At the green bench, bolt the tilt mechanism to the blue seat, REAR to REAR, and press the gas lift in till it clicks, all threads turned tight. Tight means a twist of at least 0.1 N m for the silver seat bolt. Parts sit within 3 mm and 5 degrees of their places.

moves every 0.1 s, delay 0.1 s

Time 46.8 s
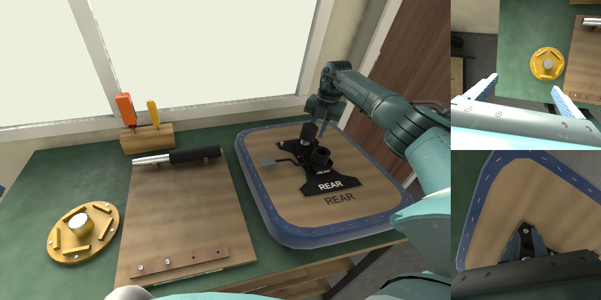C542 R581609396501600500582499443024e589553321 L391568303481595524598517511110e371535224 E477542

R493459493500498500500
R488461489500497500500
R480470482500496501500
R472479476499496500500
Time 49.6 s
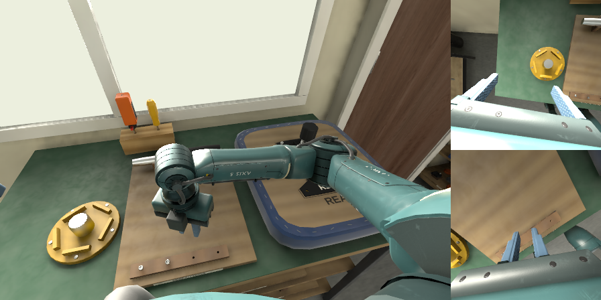C542 R479618307501600500597499478024e552574323 L391568303481595524598517511110e371535224 E477542

R476516479500498501500
R484515486500498501500
R493512493
R498507498
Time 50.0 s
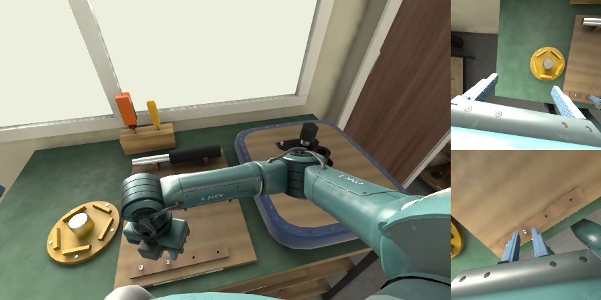C542 R469624298501600500598499481024e540578320 L391568303481595524598517511110e371535224 E477542

R500504501
hold
R500500500
hold
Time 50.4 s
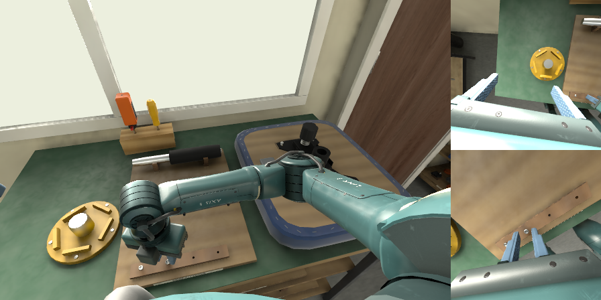C542 R468626297500600500598500481024e540579319 L391568303481595524598517511110e371535224 E477542

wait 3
R500502500
R500505500
R500508499
R500510499
R500508499
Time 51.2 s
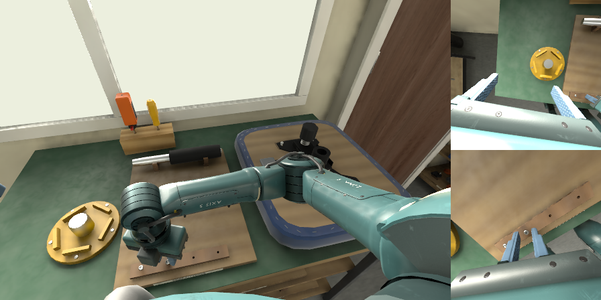C542 R468628297500600500598500481024e540580318 L391568303481595524598517511110e371535224 E477542

R500506500
hold
hold
hold
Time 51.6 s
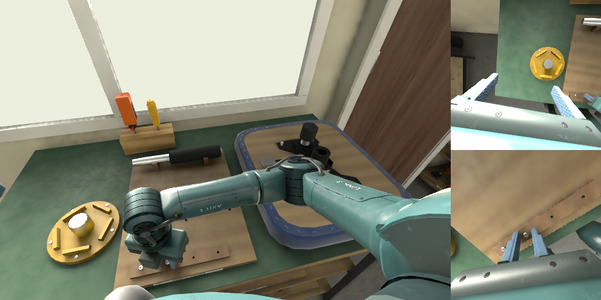C542 R468631297500600500598500481024e540581318 L391568303481595524598517511110e371535224 E477542

R500500500500500500476
hold
hold
hold
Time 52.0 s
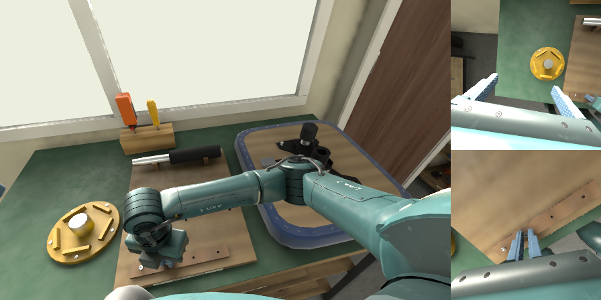C542 R468631297500600500598500481010e540581318 L391568303481595524598517511110e371535224 E477542

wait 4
R500497500
R501494500
R505489502
R511486505500499500500
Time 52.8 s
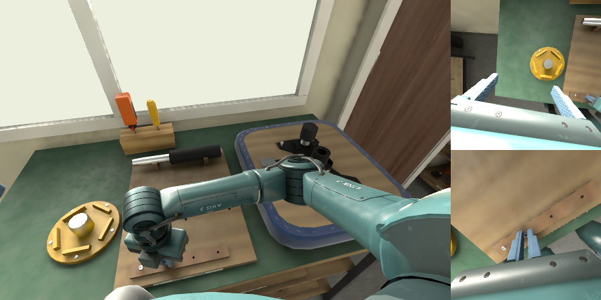C542 R468629297500600500598500481010e541580319 L391568303481595524598517511110e371535224 E477542

R522484510500497500500
R531483515500495499500
R540484519500494499500
R546485521500494499500
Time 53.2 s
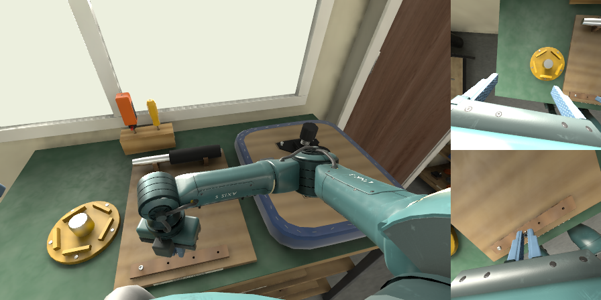C542 R479622302500600500599500486010e553575322 L391568303481595524598517511110e371535224 E477542

R548486522499494500500
R548486523499494500500
R548487523500494499500
R547487522500493499500
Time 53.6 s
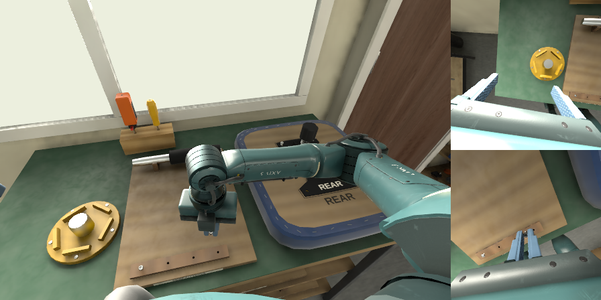C542 R499616312500600500600500495010e576568322 L391568303481595524598517511110e371535224 E477542

R547487522500493500500
R547489522500494500500
R547491522500494499500
R547493522500494499500
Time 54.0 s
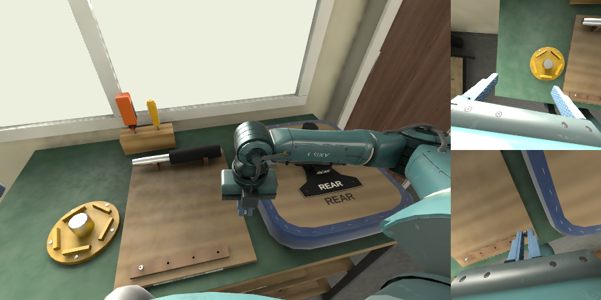C542 R516612320500600500600500503010e591562317 L391568303481595524598517511110e371535224 E477542

R548494523500494500500
R549495524500494500500
R549495523500493499500
R548496523500493499500
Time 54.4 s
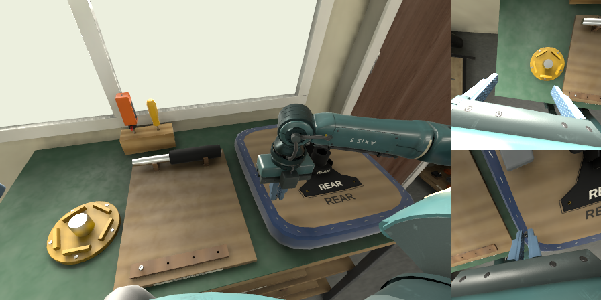C542 R536609329500600500599500512010e608552307 L391568303481595524598517511110e371535224 E477542

R543499520500494500500
R537503517500496500500
R526507513501497499500
R515510508501498499500
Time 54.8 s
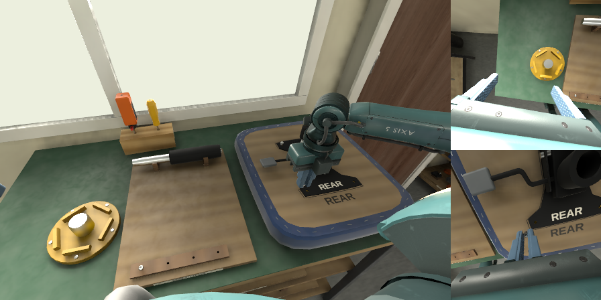C542 R555608338500600500598500520010e617545297 L391568303481595524598517511110e371535224 E477542

R507510504500499500500
R503507501
R500504500
hold
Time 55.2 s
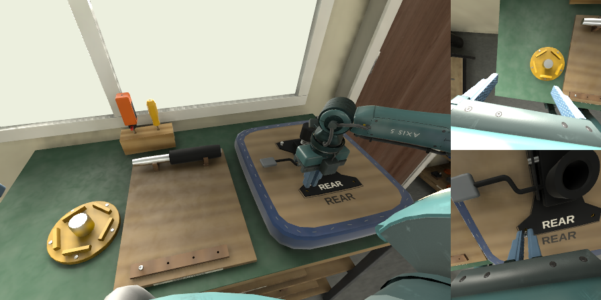C542 R559612340500600500597500522010e618545295 L391568303481595524598517511110e371535224 E477542

hold
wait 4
R500501499
R500503499
R500506499
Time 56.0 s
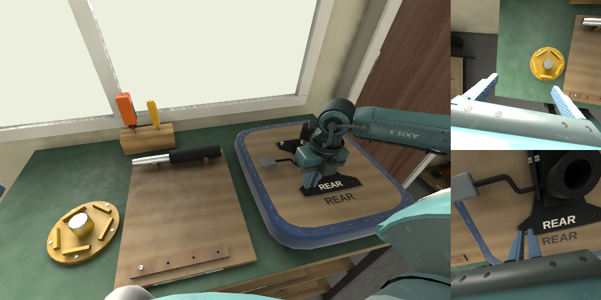C542 R559613340500600500597500522010e618545295 L391568303481595524598517511110e371535224 E477542

R500507499
R500507500
R500506500
R500504500
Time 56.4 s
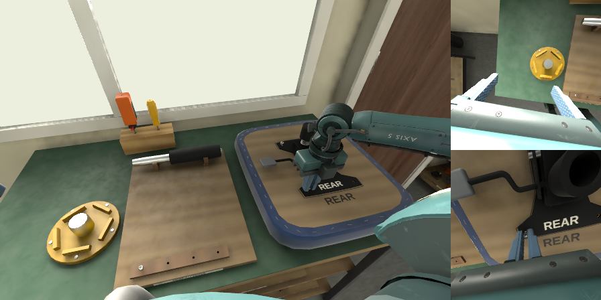C542 R559615340500600500597500522010e618546296 L391568303481595524598517511110e371535224 E477542

R500503500
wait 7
R500500500
hold
hold
hold
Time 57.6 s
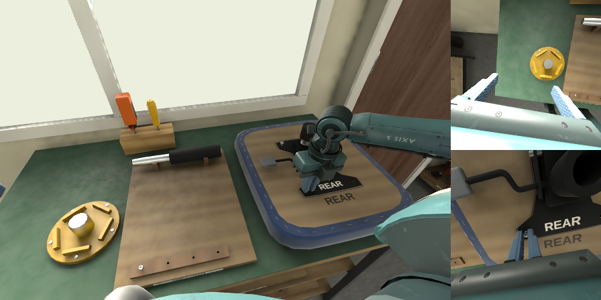C542 R559616340500600500597500522010e618546296 L391568303481595524598517511110e371535224 E477542

R500500500500500500514
hold
hold
hold
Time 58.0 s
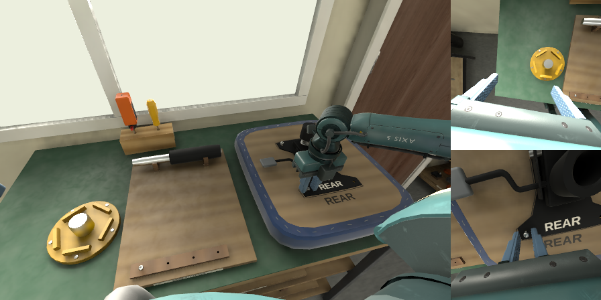C542 R559616340500600500597500522024e618546296 L391568303481595524598517511110e371535224 E477542

hold
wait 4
R500498500
R499494500
R495489498
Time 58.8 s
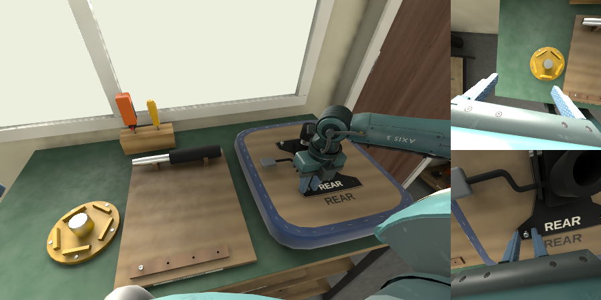C542 R559616340500600500597500522024e618546296 L391568303481595524598517511110e371535224 E477542

R489486496
R478489491
R468493486
R459498482
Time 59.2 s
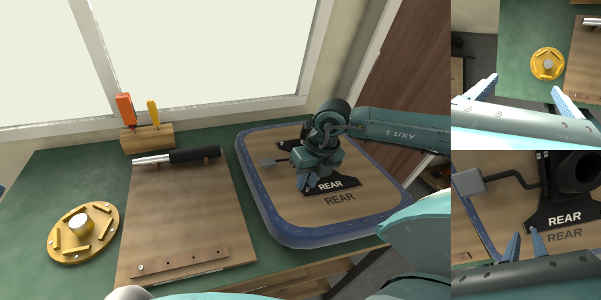C542 R554611338500600500597500522024e617546298 L391568303481595524598517511110e371535224 E477542

R454501480
R451504479
R450505478
R450506478
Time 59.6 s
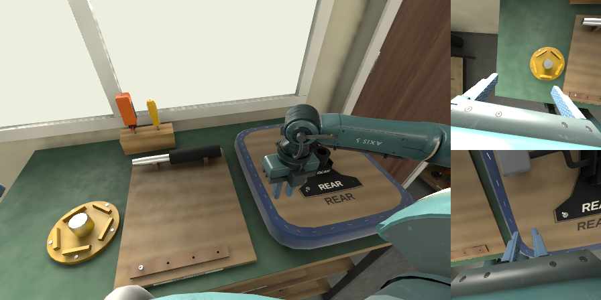C542 R535611330501600500597499522024e607555307 L391568303481595524598517511110e371535224 E477542

R450506479e457521525
R450506479e454518523
R451506479
R451506478
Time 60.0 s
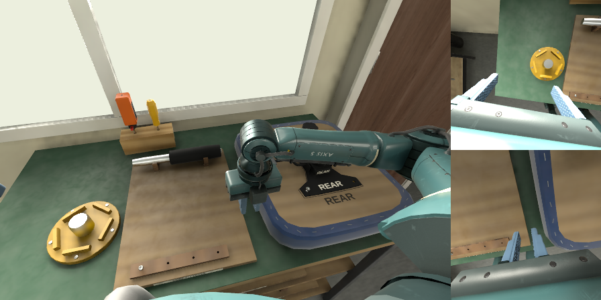C542 R512614320501600500597499522024e584566320 L391568303481595524598517511110e371535224 E477542

R450506478
R450507478
R450507479
R451507479
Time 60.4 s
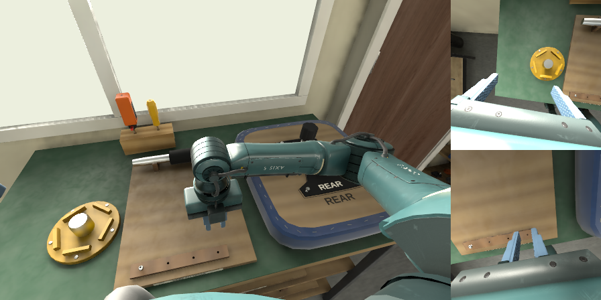C542 R491617310501600500597499522024e561573323 L391569303481595524598517511110e371535224 E477542

R450507479
R450507478
R451506479
R455508480
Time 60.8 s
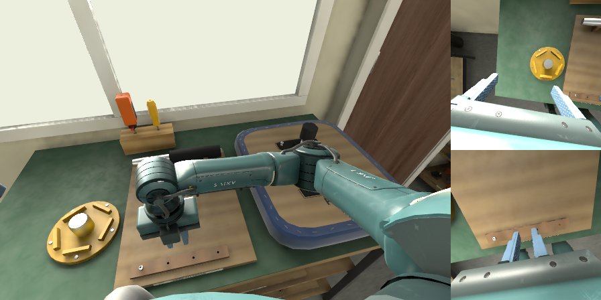C542 R470620301501600500597499522024e538576321 L391569303481595524598517511110e371535224 E477542

R460510483
R471511487
R480511492
R490510496
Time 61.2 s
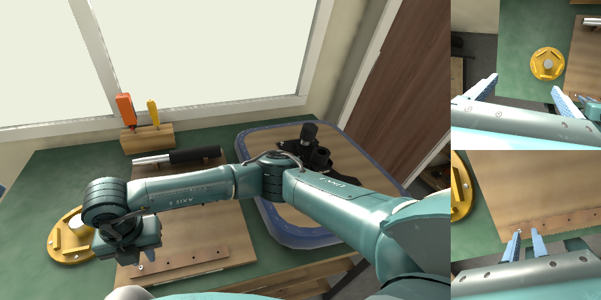C542 R455624295501600500597499522024e526577316 L391569303481595524598517511110e371535224 E477542

R497508499500499501500
hold
hold
hold
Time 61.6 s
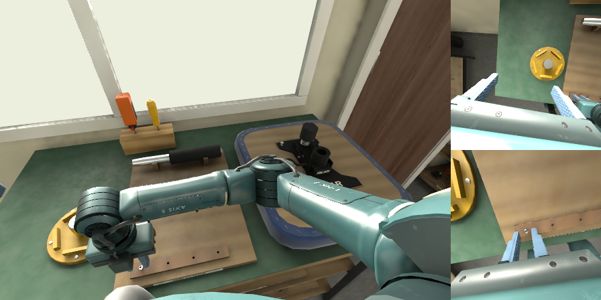C542 R453626294500600500597500523024e525578315 L391569303481595524598517511110e371535224 E477542

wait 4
R501502500
R501505499
R500508499
R500510499
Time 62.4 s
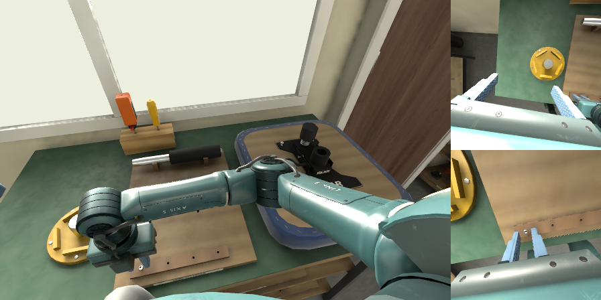C542 R454628294500600500597500523024e526579315 L391569303481595524598517511110e371535224 E477542

R500509499
R500506500
R500503500
hold
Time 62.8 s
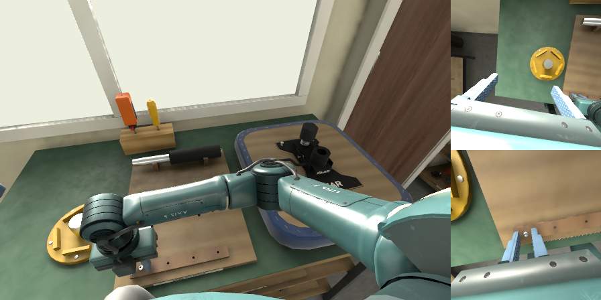C542 R453631294500600500597500523024e526580314 L391569303481595524598517511110e371535224 E477542

hold
R500500500500500500476
hold
hold
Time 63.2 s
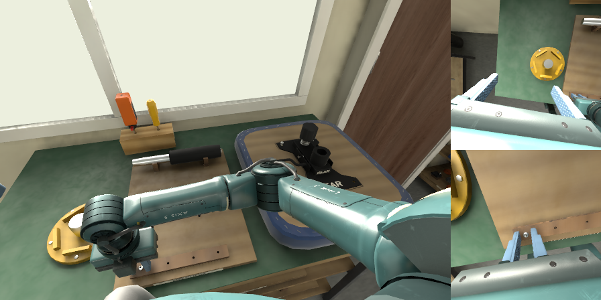C542 R453631294500600500597500523013e526580314 L391569303481595524598517511110e371535224 E477542

hold
hold
hold
R500497500
R501493501
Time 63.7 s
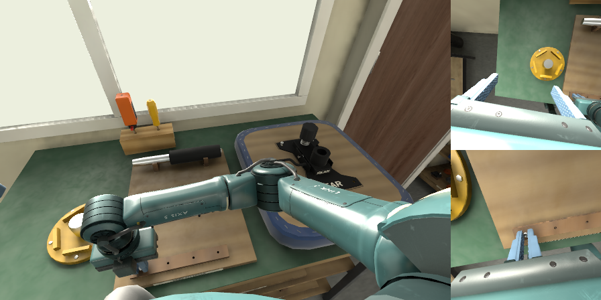C542 R454631294500600500597500523010e526580314 L391569303481595524598517511110e371535224 E477542

R506489502
R513486505
R524485509
R535485514
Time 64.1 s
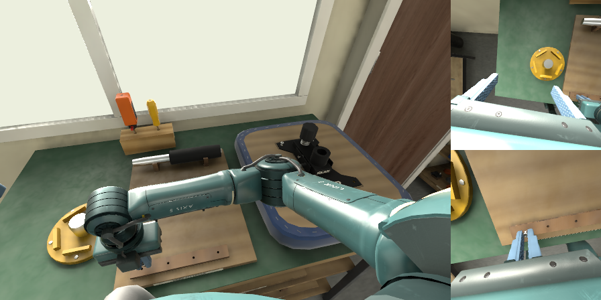C542 R457626295500600500597500523010e528578316 L391569303481595524598517511110e371535224 E477542

R544487517
R549488519
R551488519
R551489519
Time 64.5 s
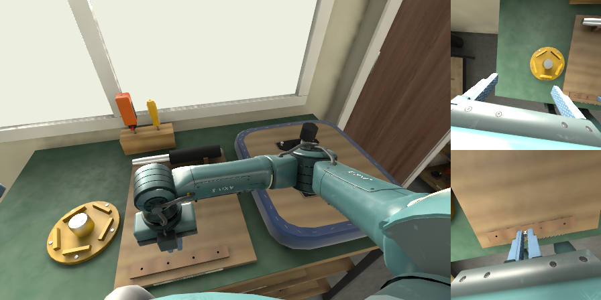C542 R476620303500600500597500523010e545576322 L391569303481595524598517511110e371535224 E477542

R551489520
R552489520
R551489519
R551489519
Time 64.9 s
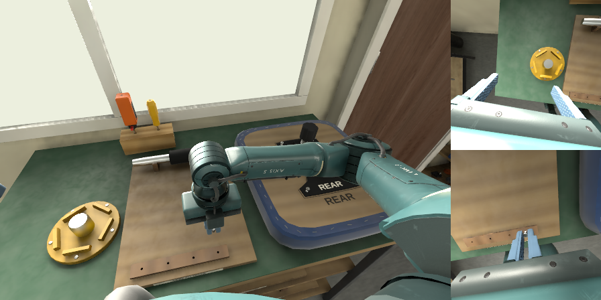C542 R497616311500600500597500523010e569571323 L391569303481595524598517511110e371535224 E477542

R552490520
R552490520
R551492520
R551493520
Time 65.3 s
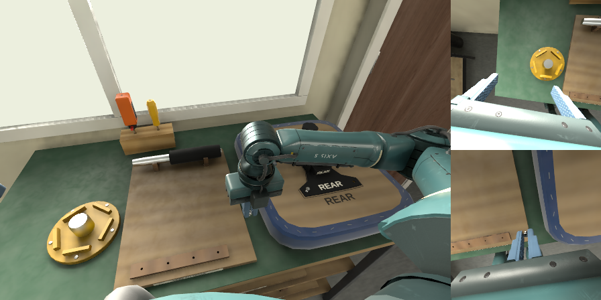C542 R522611320500600500597500523010e597560314 L391569303481595524598517511110e371535224 E477542

R552494520
R552495520
R551496520500501499500
R552496520
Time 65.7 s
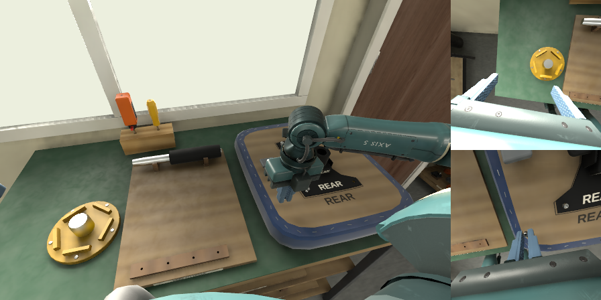C542 R541609328500600500597500523010e610552304 L391569303481595524598517511110e371535224 E477542

R552497520
R552498520
R552499520
R551499520
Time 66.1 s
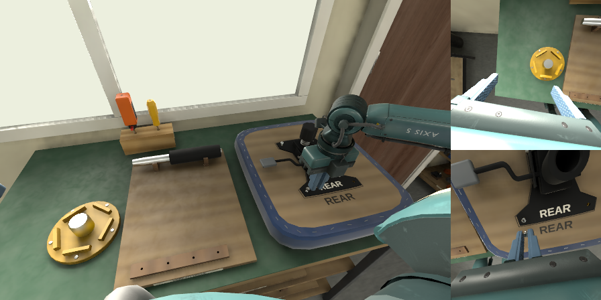C542 R565608337500600500597500522010e622540289 L391569303481595524598517511110e371535224 E477542

R552500520
R551501519
R547502518
R540504515
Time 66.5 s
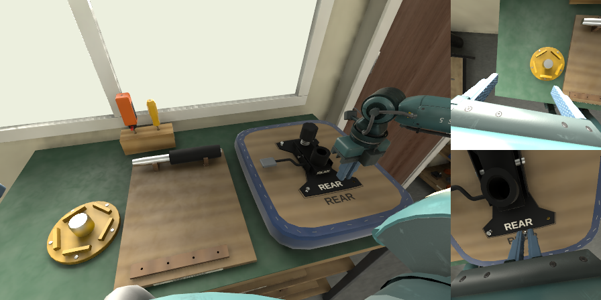C542 R586608345500600500597500522010e625534283 L391569303481595524598517511110e371535224 E477542

R529508511
R519510507
R508509504
R503507501
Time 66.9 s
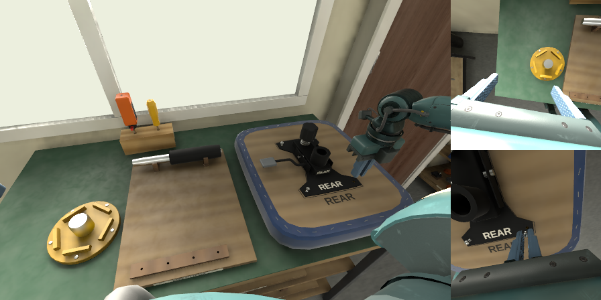C542 R595612348500600500597500522010e625534283 L391569303481595524598517511110e371535224 E477542

R500504500
hold
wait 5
R500502500
R500504500
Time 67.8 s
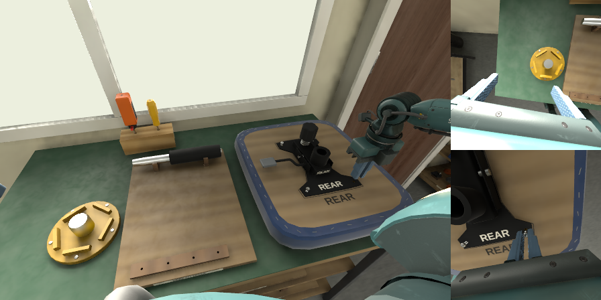C542 R595613348500600500597500522010e625534283 L391569303481595524598517511110e371535224 E477542

R500506500
R500507500
R499507500
R500506500
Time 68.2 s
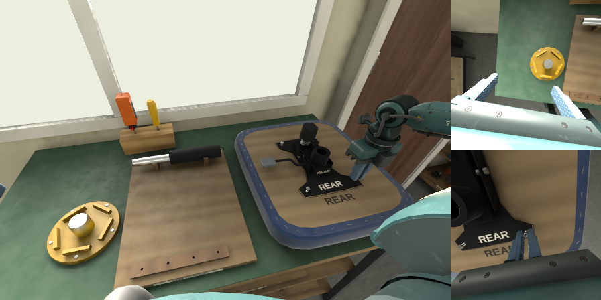C542 R595615348500600500597500522010e625535284 L391569303481595524598517511110e371535224 E477542

R500505500
R500503499
hold
hold
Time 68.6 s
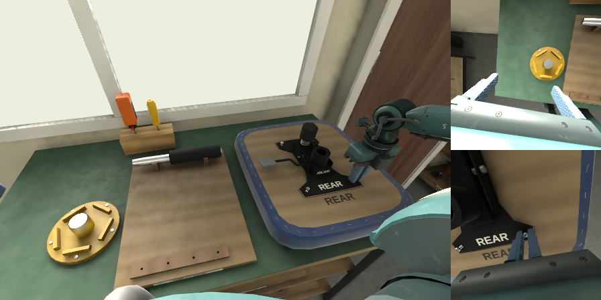C542 R595617349500600500597500522010e624535284 L391569303481595524598517511110e371535224 E477542

hold
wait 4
R500501500500499500514
hold
R500501501500500500500
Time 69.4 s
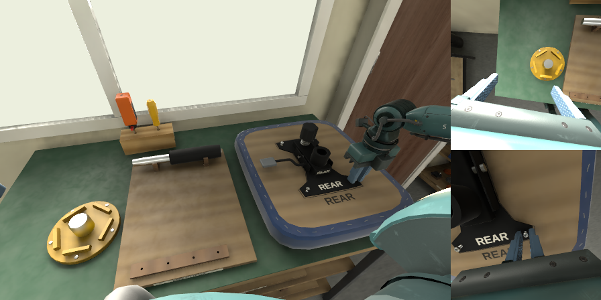C542 R595617348500600500597500523024e624535284 L391569303481595524598517511110e371535224 E477542

hold
hold
hold
hold
R500496500
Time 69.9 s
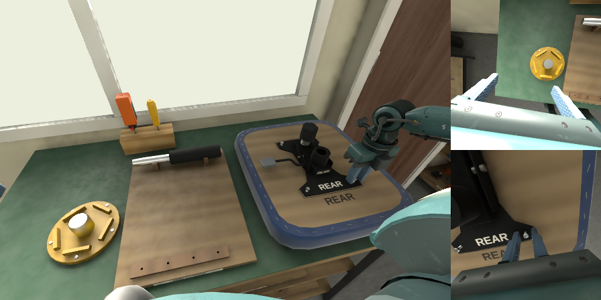C542 R595617348500600500597500523024e624535284 L391569303481595524598517511110e371535224 E477542

R500491500
R500483500
R498476500500501501500
R492470501500502504500
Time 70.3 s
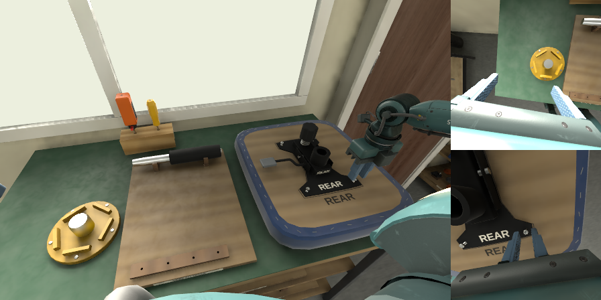C542 R595611348500600500597500522024e625534283 L391569303481595524598517511110e371535224 E477542

R487467502500503508500e503499494
R480466503500504512500
R474466504500506515500
R471467505500507516500
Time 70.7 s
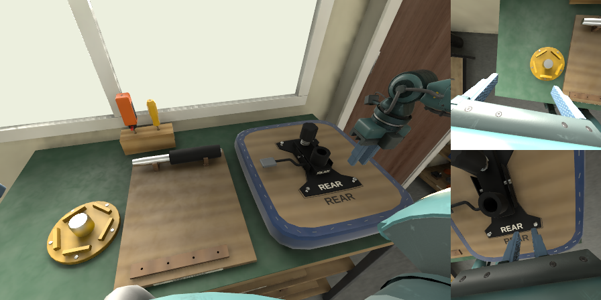C542 R587596350484599501597515516024e626533280 L391569303481595524598517511110e371535224 E477542

R470467505500507517500
R470466505500507518500
R469465505500507518500
R470466505500507517500
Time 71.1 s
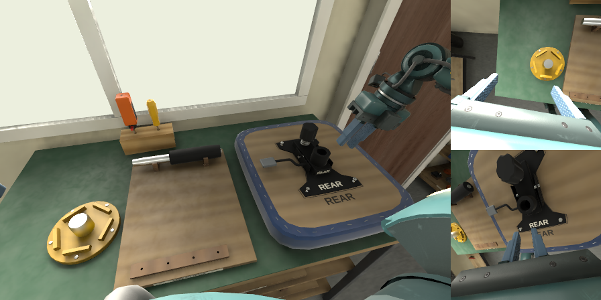C542 R574582352460592504592539506024e626533280 L391569303481595524598517511110e371535224 E477542

R470467506500507517500
R472470505500506516500
R476474504500505514500
R483481503500504510500
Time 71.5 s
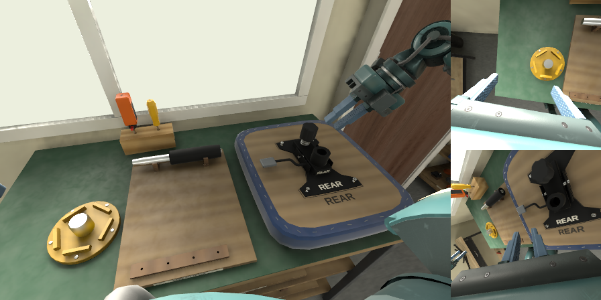C542 R564570354443582508582557499024e626533281 L391569303481595524598517511110e371535224 E477542

R489488502500503507500
R495494501
hold
hold
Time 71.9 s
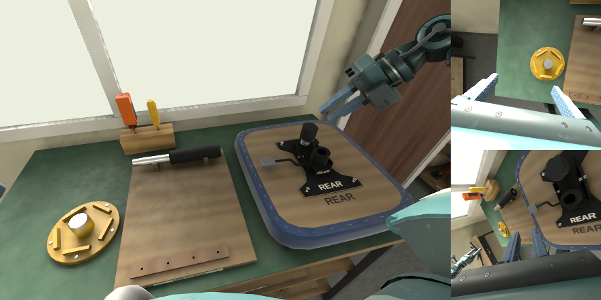C542 R560566355437577510577564496024e625533281 L391569303481595524598517511110e371535224 E477542

hold
E507500
E528498
E560496
E595494
E623493
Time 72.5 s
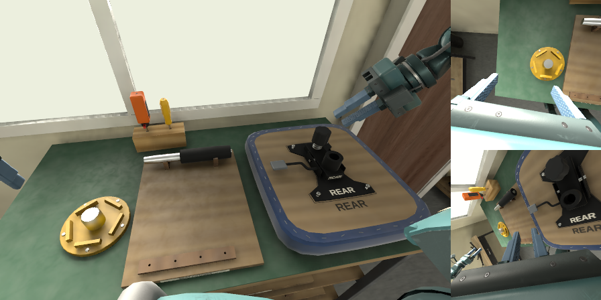C542 R577566345439577519576564486024e632534263 L403569318485595527599517497110e371535242 E485541

E640492
E644492
E634492
E611493
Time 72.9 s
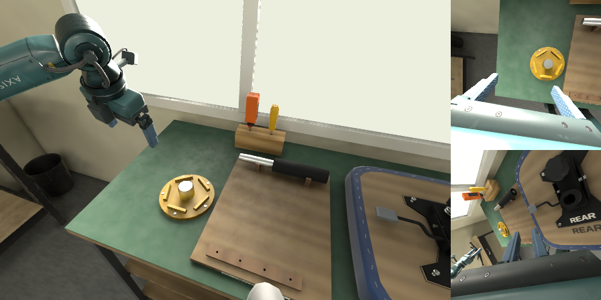C540 R629567284459577549556564447024e630534186 L468570357502595531581517444110e401536310 E518539

E579495
hold
hold
hold
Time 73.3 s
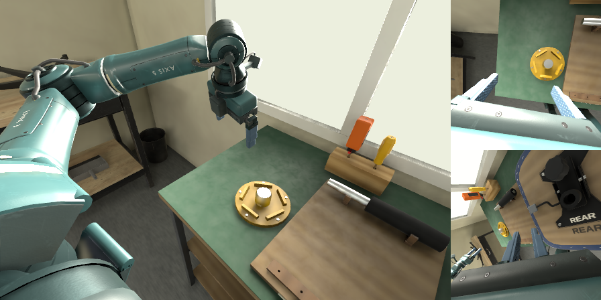C538 R641567241477577559536564432024e611535147 L511570360511595529559517421110e432537338 E537538

hold
hold
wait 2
B500500499
B499501494
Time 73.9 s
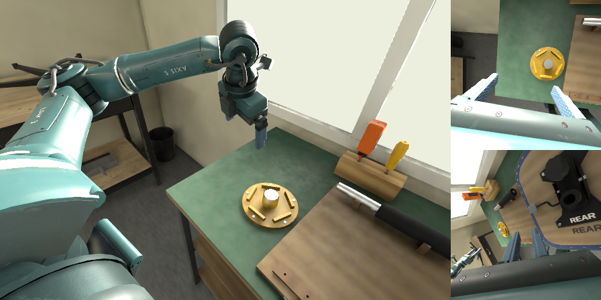C538 R641567238478577560534564431024e609535145 L514570360512595528557517420110e435537340 E538538

B499502486
B498504477
B498505469
B497506461
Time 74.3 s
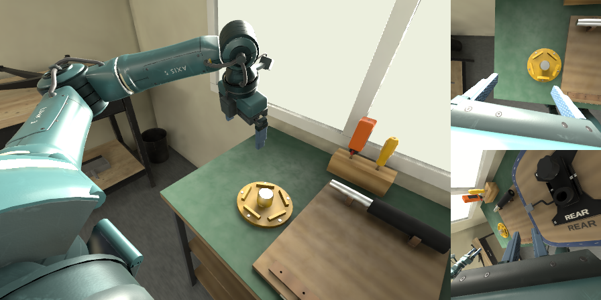C538 R641567238478577560534564431024e610535146 L514570360512595528557517420110e434537339 E538538

B497507454
R500500500 B496508447
B496509442
B495510435
